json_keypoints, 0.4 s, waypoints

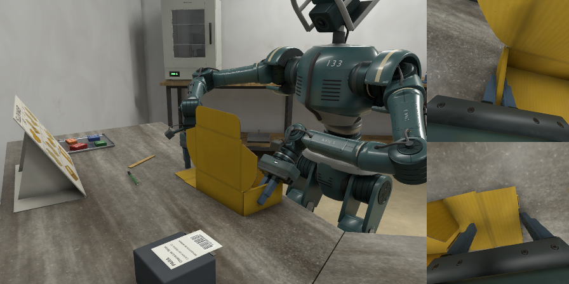R 454 -217 23, 0 7 -100, 4 -100 -7, 94. L 450 104 35, 70 2 -71, 4 -100 1, 9. Base. Camera 1037 749 466, -54 -79 -30, -82 57 -1
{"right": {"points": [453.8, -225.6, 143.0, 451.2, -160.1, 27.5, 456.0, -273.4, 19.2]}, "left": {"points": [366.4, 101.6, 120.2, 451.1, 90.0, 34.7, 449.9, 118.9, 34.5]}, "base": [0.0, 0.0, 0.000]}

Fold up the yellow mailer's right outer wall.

{"right": {"points": [455.0, -222.3, 133.7, 451.7, -155.9, 18.8, 456.5, -269.1, 9.5]}, "left": {"points": [366.1, 100.7, 116.0, 451.9, 93.7, 31.8, 450.9, 113.7, 31.6]}, "base": [-0.1, -0.2, 0.000]}
